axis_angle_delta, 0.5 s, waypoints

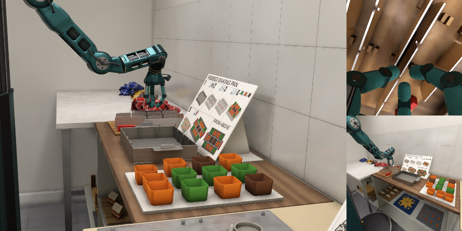R 520 250 110, 0 -4 -100, 21 -98 4, 17, tips 0 -17 152, 15 8 152, -15 8 152. Base. Camera 498 -1560 424, 6 98 -20, 100 -6 2

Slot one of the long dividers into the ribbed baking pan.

position: -3.2 6.2 -1.0; rotation: 0.78 0.14 0.61 2.8; thumb: 0.0 -0.1 0.0; index: 0.0 0.0 0.0; middle: 0.0 0.0 0.0
